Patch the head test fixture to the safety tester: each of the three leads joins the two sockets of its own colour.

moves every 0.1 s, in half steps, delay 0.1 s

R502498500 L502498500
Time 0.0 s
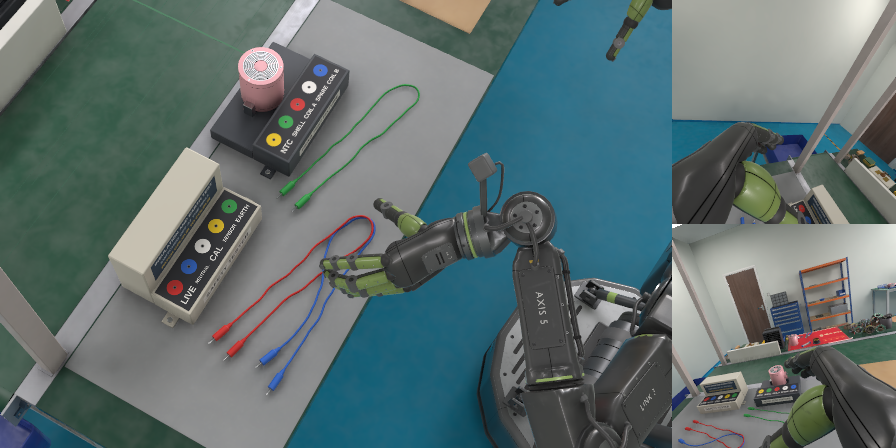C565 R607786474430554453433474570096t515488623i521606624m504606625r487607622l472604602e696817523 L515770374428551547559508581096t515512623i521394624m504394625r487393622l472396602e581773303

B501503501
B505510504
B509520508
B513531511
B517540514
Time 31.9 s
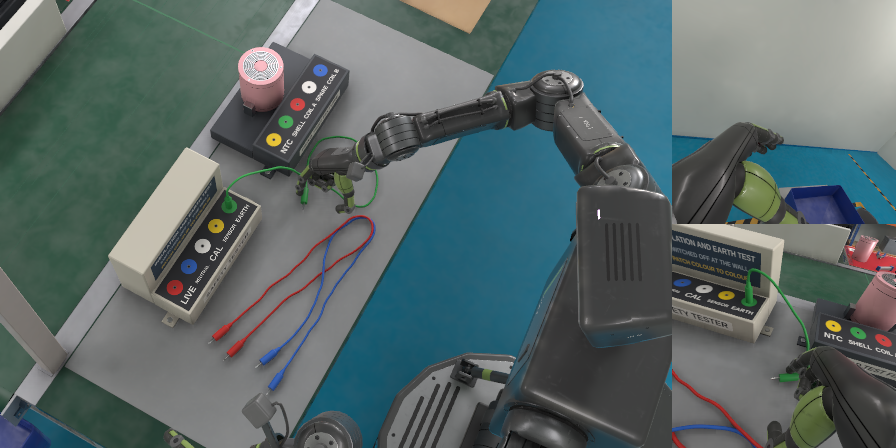C565 R507881441486591461417511554043t516514611i515599625m506544575r490540566l478539559e607837471 L455770296420551532542508591096t515512623i521394624m504394625r487393622l472396602e533773239

R519488490i500498501
R507476497i500496501
R500464500t500502499i501488502m500500498r500500499
R500464500i501488501m500500497r500500498l501500499
R497480505500494502500t500498500i500498499m500499500r500500501l501500501
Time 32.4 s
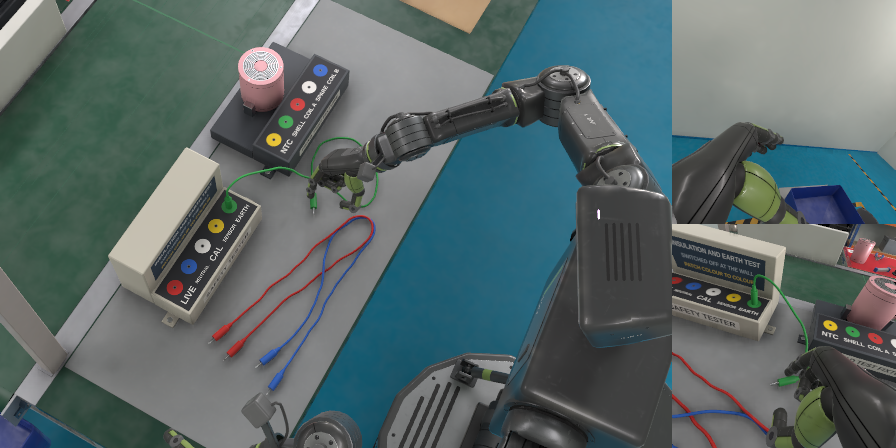C565 R510876439487591460417511554028t517525606i515591626m506544574r490540565l478539559e610835472 L455770296420551532542508591096t515512623i521394624m504394625r487393622l472396602e533773239

R494496511501486504500t500504501i499496491m500500501r500500501
R491504514503482507500i500492484m500500502
R490504516504482509500i501489483
R490504516504482509500i501491489
R491506514503482507500i501491496
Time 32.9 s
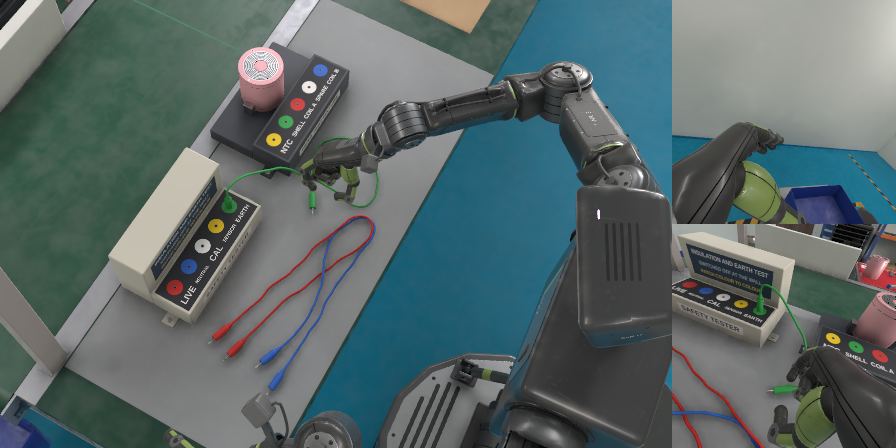C565 R508875443487591461410506542017t517528607i516578609m506544574r490540566l479539560e610834473 L455770296420551532542508591096t515512623i521394624m504394625r487393622l472396602e533773239

R491506512503482507500t499490500i501489500
R491506512503484507500t500502497i501492497m500500499r500500499l500500499
R494510511501488504500t502516492i503485492m500500497r500500497l500500497
R496516507501492504500t500502500i500498500m501500500r499500500l500499500
R499512504t500498502m500500501r500500501l500500501
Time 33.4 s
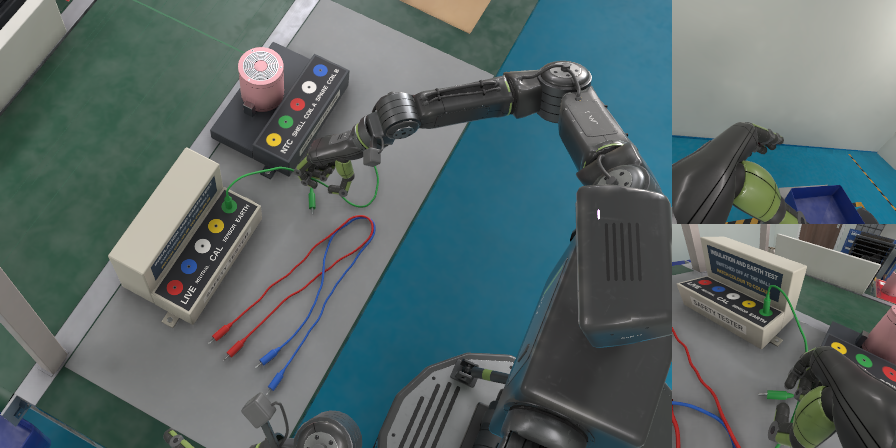C565 R505878446489591461404501529003t518535603i519561603m506544572r490540564l479539558e610833473 L455770296420551532542508591096t515512623i521394624m504394625r487393622l472396602e533773239

Rt500498502i500498502m500500501r500500501l500500501
Rt502512495i503487494m500500497r500500497l500500498
Rt501499501i500501501m500500501r500500501l501500500
Rt500495502r500500501l500500501
Rm500500502
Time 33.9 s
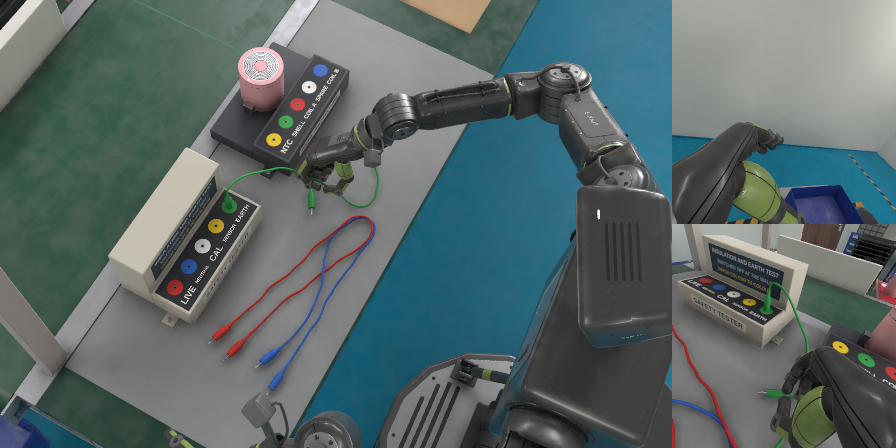C565 R505880446488591461404500528001t518535604i519558605m506543573r490540565l479539559e610834473 L455770296420551532542508591096t515512623i521394624m504394625r487393622l472396602e533773239

hold
R494498499500492500500
R488500498502484500500
R484506497502482498500
R484514499502482498500e474500497
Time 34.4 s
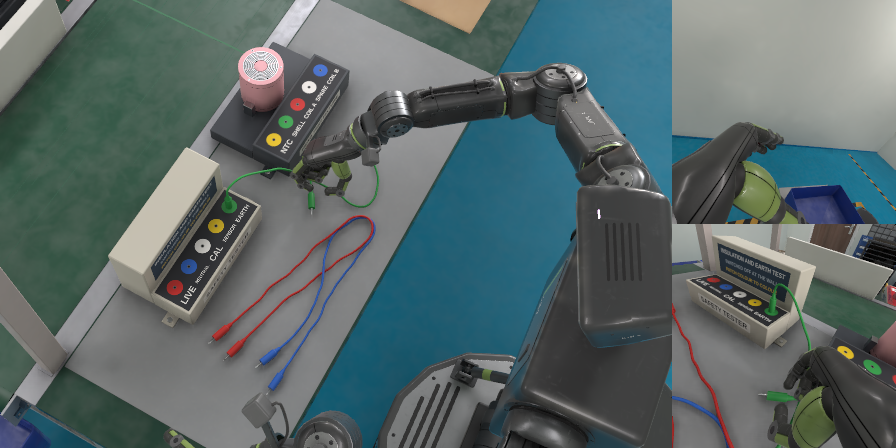C565 R504880446491592461402500521010t518529606i518564608m506544574r490540566l478539560e608834473 L455770296420551532542508591096t515512623i521394624m504394625r487393622l472396602e533773239

R488520499502486500500e478502495
R492522498502490502500
R498522500
R500522500500498500500
R502518500
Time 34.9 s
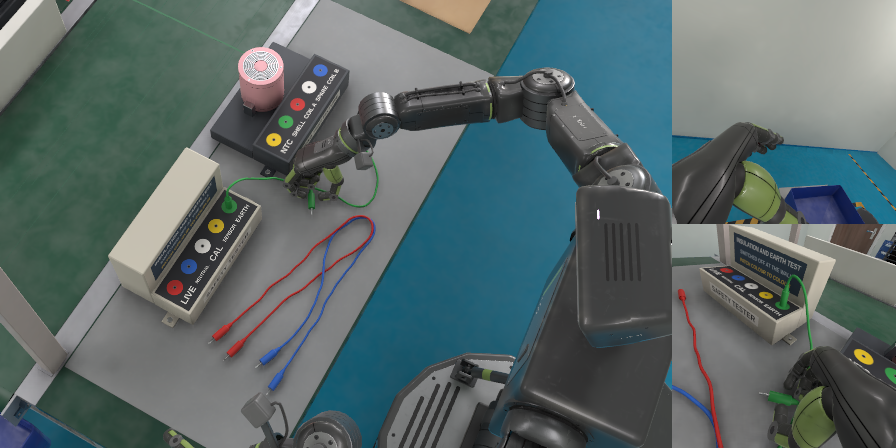C565 R501886446496592461401500511010t518529606i518564608m506544574r490540566l478539560e603836471 L455770296420551532542508591096t515512623i521394624m504394625r487393622l472396602e533773239

R502514500
R502510500
R502508500
hold
R502508500t499500501
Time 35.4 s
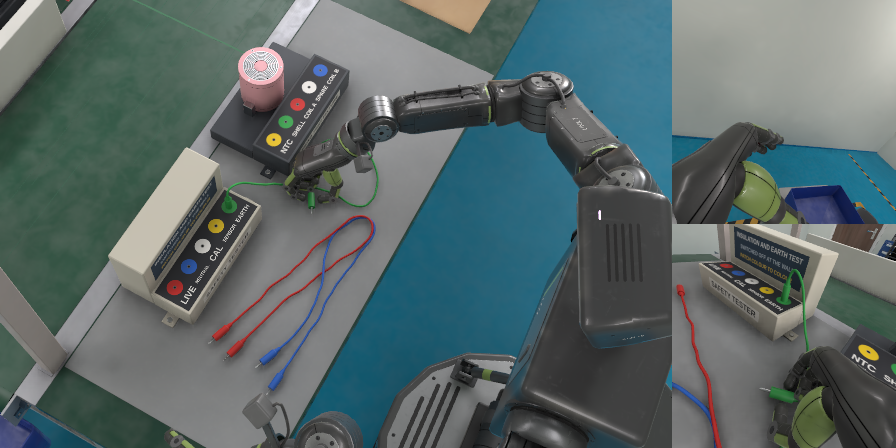C565 R501889445495592461401499510010t518529606i518564608m506544574r490540566l478539560e603837470 L455770296420551532542508591096t515512623i521394624m504394625r487393622l472396602e533773239

Rm499500500
Ri499501500
Rt499505500i500495500
hold
Rm501500500
Ri500495500
hold
Rt499502501i500495501
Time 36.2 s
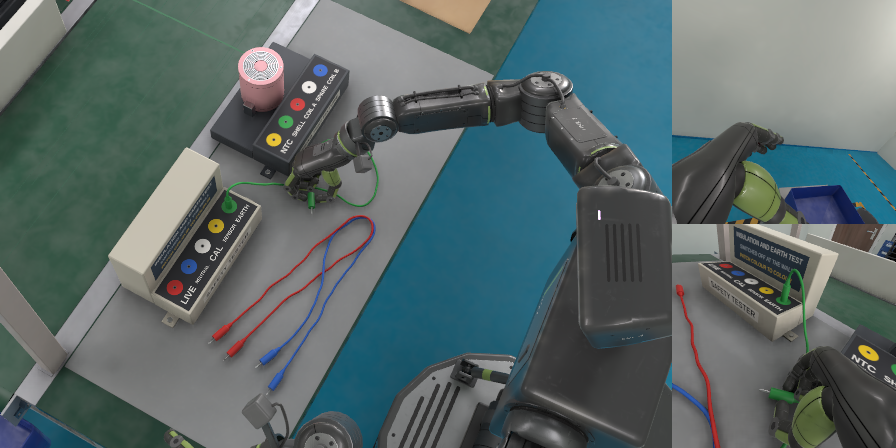C565 R501889446495592461401499511003t518533606i518560608m506543574r490540566l478539560e602837470 L455770296420551532542508591096t515512623i521394624m504394625r487393622l472396602e533773239

Rt500501500i501497499
Rt500507497i501492496m500500498r500501498l501500498
Rt501514493i503486492m500500497r500500497
Rt501515492i503486491m500500497l501500497
Ri503486492m500500497r500500497
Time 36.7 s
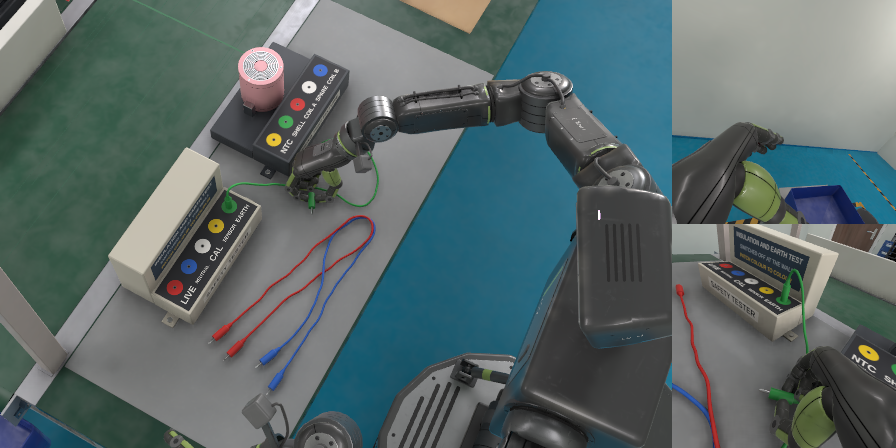C565 R501889446495592462401499511000t518535605i519557607m507543572r490540564l479539558e603837470 L455770296420551532542508591096t515512623i521394624m504394625r487393622l472396602e533773239

Rm500500497r500500497l501500497
Rm500500497r500500497
Rm500500497r500500497l500500498
Rm500500497r500500497l500500498
R504500499
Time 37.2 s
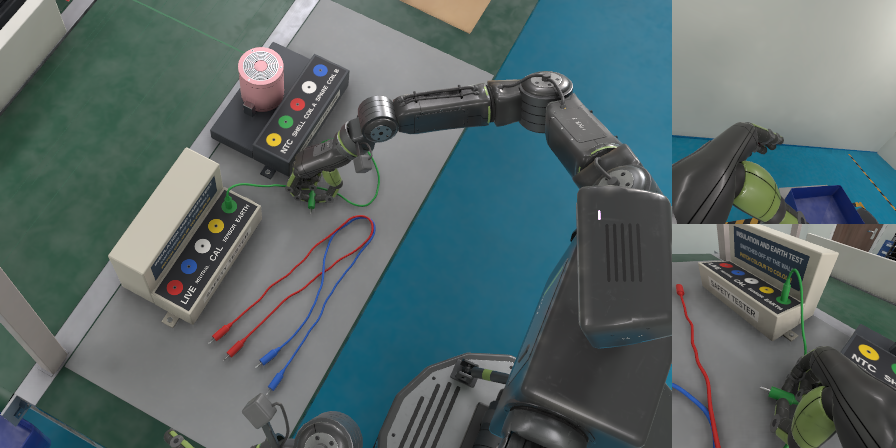C565 R501889446495592461401499511000t519535605i519556607m507544567r490540560l479539554e603837470 L455770296420551532542508591096t515512623i521394624m504394625r487393622l472396602e533773239

R504490499t501515493m500500497r500501498l500501498
R502474500
R502458500t500511495i502489495m500501497
R502452500t500506497i501493497r499501499l500501499
R502452500t500507497
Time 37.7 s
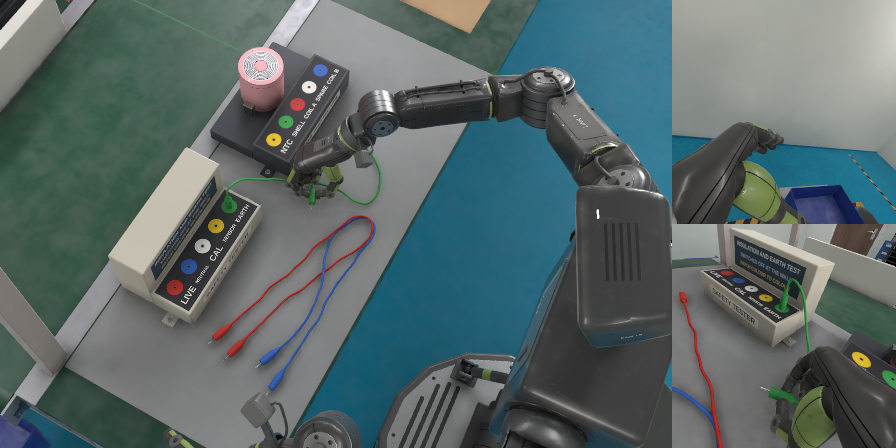C565 R501883445496592461401500511000t518535606i519556608m507544563r490541557l479540552e603835471 L454770296420552532542508591096t515512623i521394624m504394625r487393622l472396602e533773239

R502470498l500501499
R502488500r500501499l500501499
hold
hold
hold
R502482500t501509495i502491495r500501500
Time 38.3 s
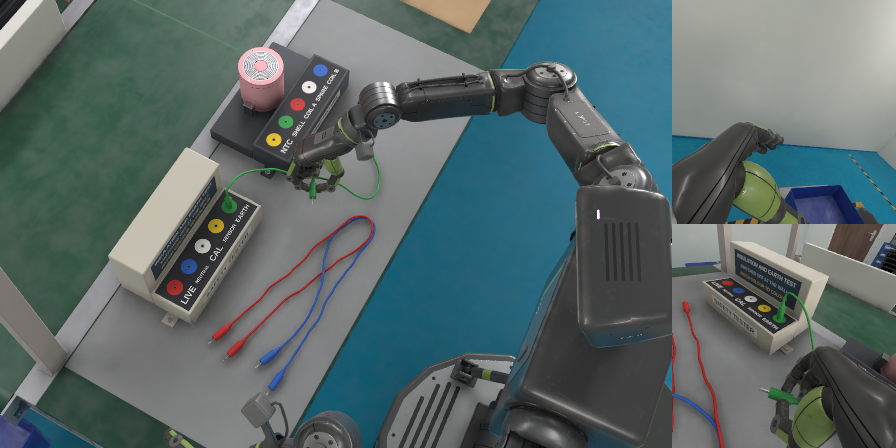C565 R501878446496592461401500511001t518535606i518557608m507545563r490542556l478542551e603833472 L455770296420552532542508591096t515512623i521394624m504394625r487393622l472396602e533773239

R501464504502500500500t501513493i503488493
R500454510512496502500
R497456514521492506500
R497464514527490510500i503488493
R497472516530490510500
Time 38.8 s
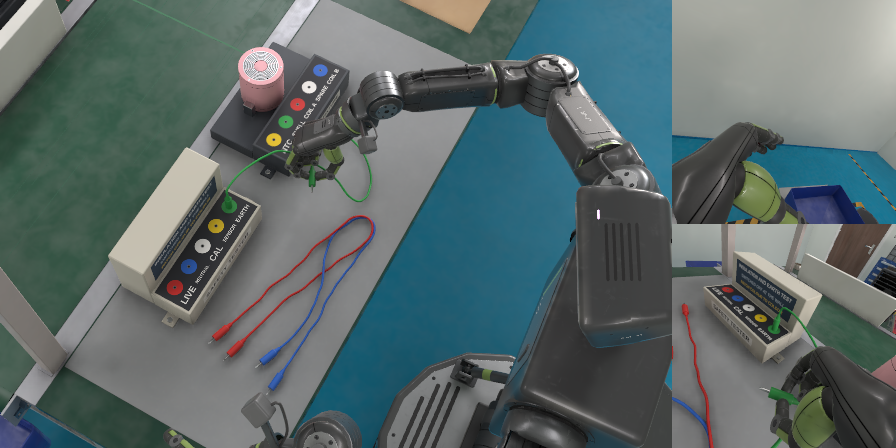C565 R500869448494596471400496507000t518535606i519556608m507545563r490543556l478542551e603829474 L455770296420551532542508591096t515512623i521394624m504394625r487393622l472396602e533773239

R497478516531490509500
R496480518531490509500
R496484518532488511500
R496484518532488511500e503488505
R496486518532490511500e503488505
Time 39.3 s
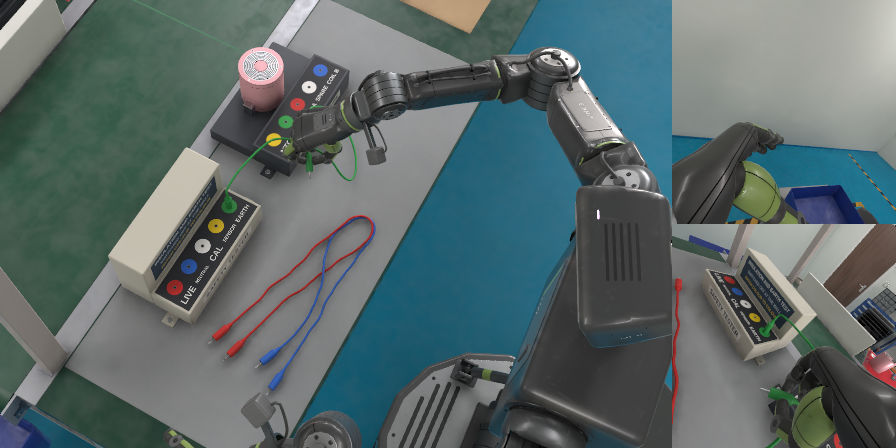C565 R498864454486599500401486493000t518535606i519556608m507545563r490543556l478542551e603826475 L454770296420552532542508591096t515512623i521394624m504394625r487393622l472396602e533773239

R496488518532490511500
R497486516530488510500
R497488516531488509500
R496490518533490509500
R496490518532490511500
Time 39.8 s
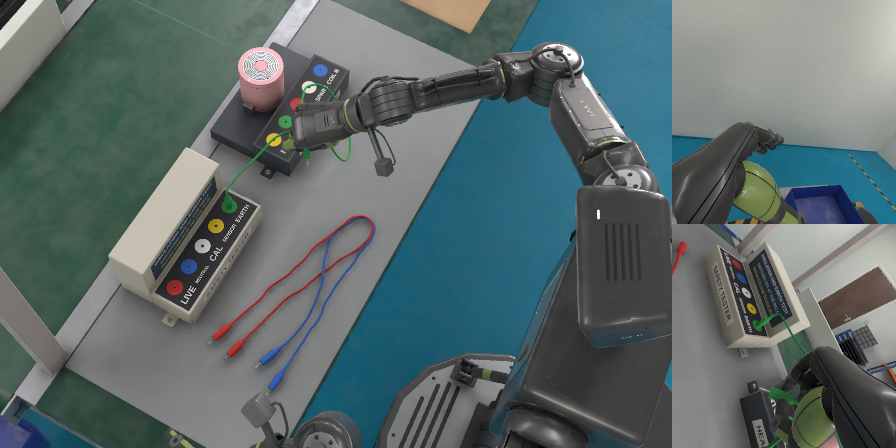C565 R496860460476593528404482478000t518535606i519556608m507545563r490543556l478542551e603824476 L455770296420552532542508591096t515512623i521394624m504394625r487393622l472396602e533773239

R496490518530490510500
R496490518533488509500
R496490520533488509500
R495490522530490510500
R493490523530490510500
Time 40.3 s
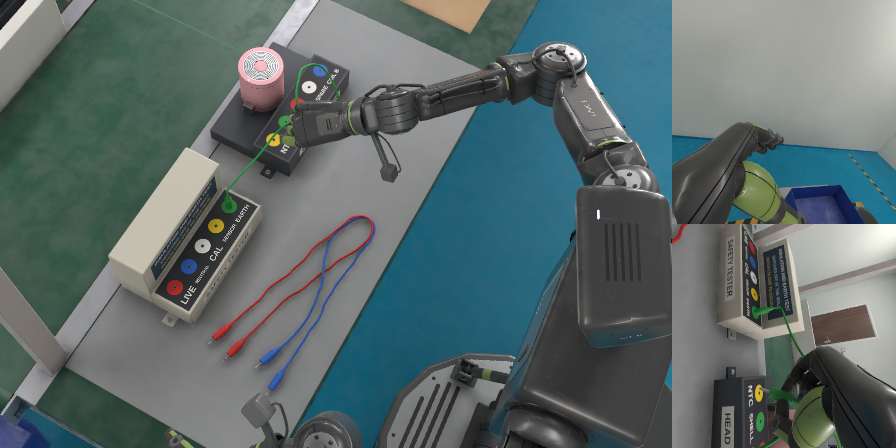C565 R494857466464578551409483463000t518535606i519556608m507545563r490543556l478542551e605824476 L455770296420552532542508591096t515512623i521394624m504394625r487393622l472396602e533773239

R493492523532490511500t501516491i503485491
R495494525532490511500t502518489i504483489
R494494527533488509500t502521487i504481487
R490496529531488509500
R490502529530490510500
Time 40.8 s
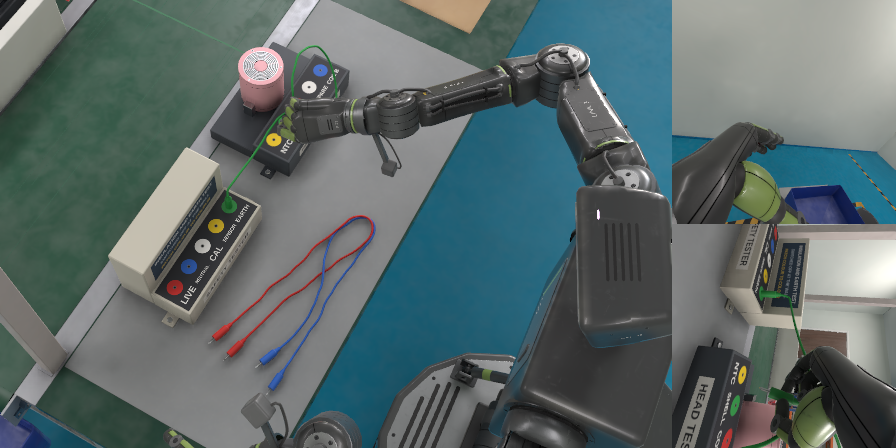C565 R491855474452556567415489449000t518535606i519556608m507545563r490543556l478542551e607826476 L455770296420551532542508591096t515512623i521394624m504394625r487393622l472396602e533773239

R488508526529490510500t503523485i505479485
R488510526525492509500t503525483i505477483
R488516526517494506500t503523485i505479485
R487520524510496502500t503525483i505477483
R493512513
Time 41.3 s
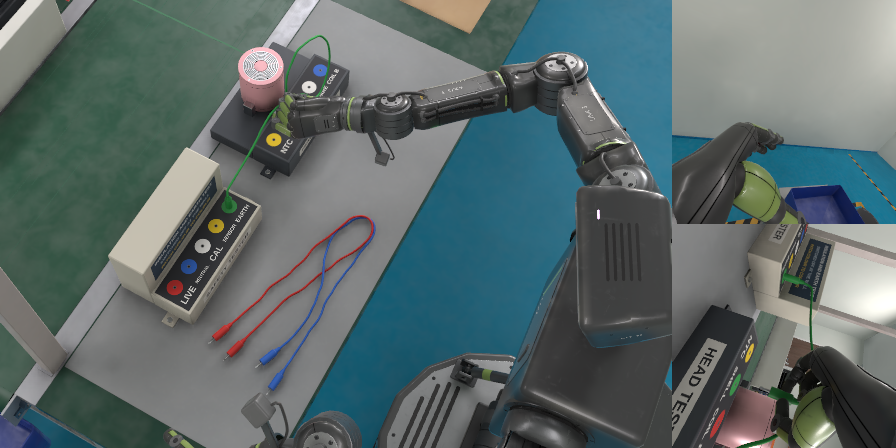C565 R487858481443537574420496441000t518536606i519556608m507545563r490543556l478542551e608829475 L455770296420552532542508591096t515512623i521394624m504394625r487393622l472396602e533773239

R499502504t502521486i504480486m500501499r500501499l500500499
R502498500t501517490i503484490m500501498r500501498l500501499
Rt501513493i502487493
Rr499500500
Ri502487492m500500501l501499501
